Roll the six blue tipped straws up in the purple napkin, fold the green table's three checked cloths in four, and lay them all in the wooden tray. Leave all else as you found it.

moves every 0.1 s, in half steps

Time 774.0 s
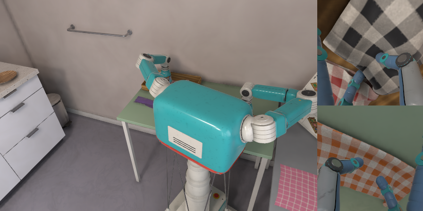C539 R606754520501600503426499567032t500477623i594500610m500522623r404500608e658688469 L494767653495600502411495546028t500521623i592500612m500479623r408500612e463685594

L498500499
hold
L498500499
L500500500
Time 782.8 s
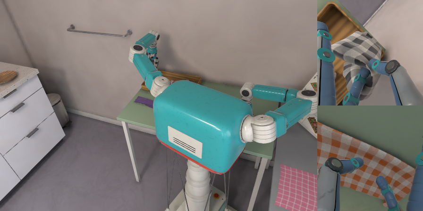C539 R606754520501600503426499567032t500477623i594500610m500522623r404500608e658688469 L469719668478595524412470537000t500507623i580500620m500493624r415500618e454667588

L502496497501502483500
L501496498499502482500
L501498498499504482500
L501498498499504482500
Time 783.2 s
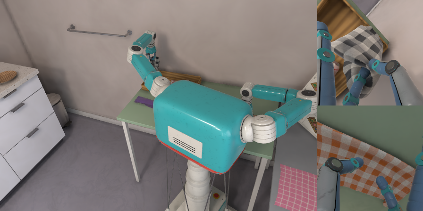C539 R606754520501600503426499567032t500477623i594500610m500522623r404500608e658688469 L470719668491597524409483539000t500506623i580500620m500493624r415500618e451667586

L501498498499502484500
L501498498499502484500
L504498498499504482500
L501498498499504482500
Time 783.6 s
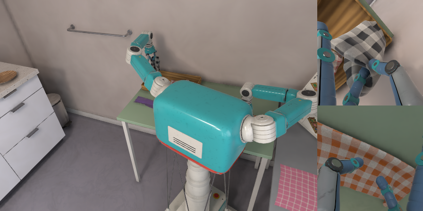C539 R606754520501600503426499567032t500477623i594500610m500522623r404500608e658688469 L471720668506597523409496541000t500506623i580500620m500493624r415500618e449668586

L501498498499502482500
L501496498499502482500
L501498498499502484500
L501498498500502487500
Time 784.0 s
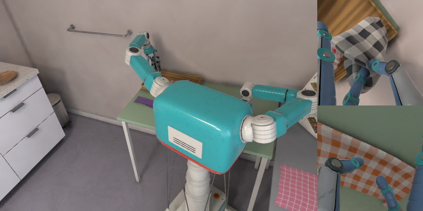C539 R606754520501600503426499567032t500477623i594500610m500522623r404500608e658688469 L472720668518596521410507543000t500506623i580500620m500493624r415500618e448669585

L500496497500502490500
L500496497501502493500
hold
hold
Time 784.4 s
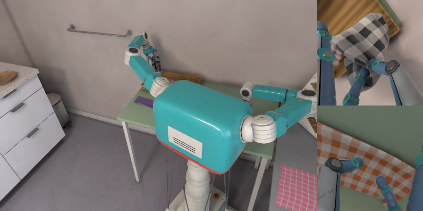C539 R606754520501600503426499567032t500477623i594500610m500522623r404500608e658688469 L472720668525595521411513544000t500506623i581500620m500493624r415500618e447669585

hold
hold
hold
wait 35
L501496498498496499500
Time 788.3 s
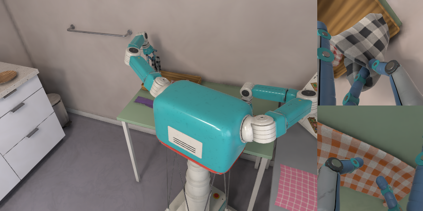C539 R606754520501600503426499567032t500477623i594500610m500522623r404500608e658688469 L472720668525595521411513544000t500506623i581500620m500493624r415500618e447669585

L501496498500490497500
L504496498500486497500
L502496497497484498500
L504494498495482496500
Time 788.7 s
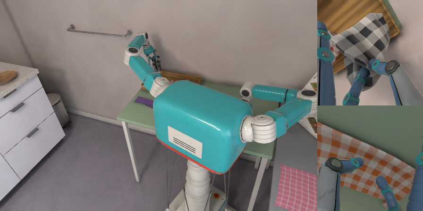C539 R606754520501600503426499567032t500477623i594500610m500522623r404500608e658688469 L473719668524595522407516533000t500506623i581500620m500493624r415500618e447669584

L507496498496480495500
L507496498496478495500
L504494495496478495500
L505494496496478495500
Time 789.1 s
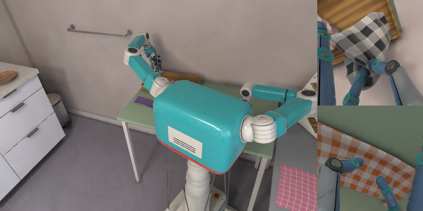C539 R606754520501600503426499567032t500477623i594500610m500522623r404500608e658688469 L474719667524594523404520517000t500506623i582500620m500493624r415500618e446669584

L505494496496478495500
L505494496495478496500
L505494496495478496500e501490498
L507496498496478495500
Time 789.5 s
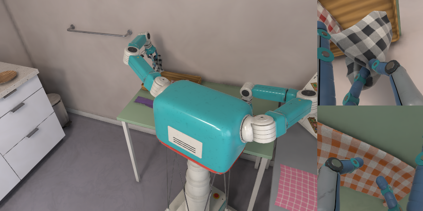C539 R606753520501600503426499567032t500477623i594500610m500522623r404500608e658688469 L476718667523594524403523500000t500506623i582500620m500493624r415500618e446667583

L504494498498478496500
L505496496497478498500
L505494496496478495500
L505494496496478495500
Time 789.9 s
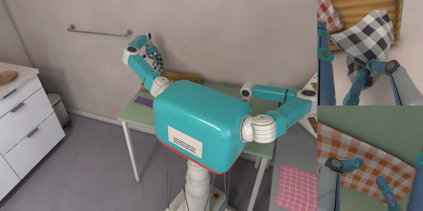C539 R606754520501600503426499567032t500477623i594500610m500522623r404500608e658688469 L477718667521594526405526485000t500506623i582500620m500493624r415500618e446667583

L505494496496478495500
L507494498496478495500
L505494496495478496500
L505496496495478496500
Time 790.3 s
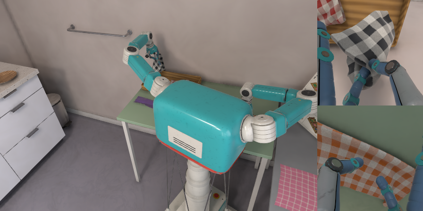C539 R606754520501600503426499567032t500477623i594500610m500522623r404500608e658688469 L478717666520594526409528468000t500506623i582500619m500493624r415500618e445666583

L505496496496478495500
L506496499496478495500
L504496498498478496500
L506498499498480496500
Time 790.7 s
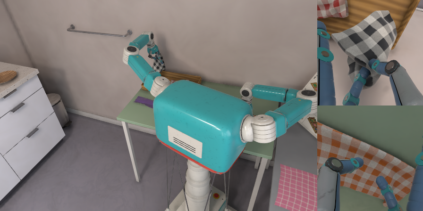C539 R606754520501600503426499567032t500477623i594500610m500522623r404500608e658688469 L480717666519594528418530451000t500506623i582500619m500493624r415500618e445666583

L504500501496480495500
L504502501496478495500
L504502501498478496500t500478484
L504502501499478494500
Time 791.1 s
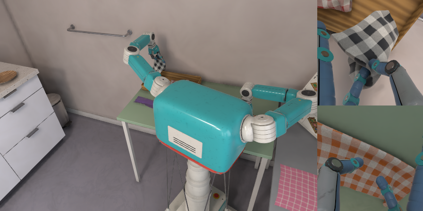C539 R606754520501600503426499567032t500477623i594500610m500522623r404500608e658688469 L481718667517594529429532438000t500506623i582500619m500493624r415500618e446666583

L506502499498478493500
L503502500496478495500
L504500501498478496500
L504500501499478494500
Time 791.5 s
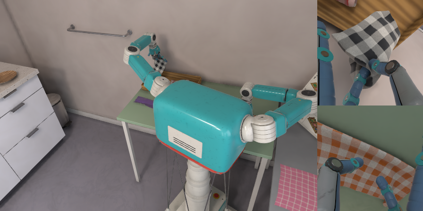C539 R606754520501600503426499567032t500477623i594500610m500522623r404500608e658688469 L482719667516594530442534426000t500506623i582500619m500493624r415500618e446666583

L504500501498478493500
L504502501496478495500
L504502501498478496500
L504502501498478496500
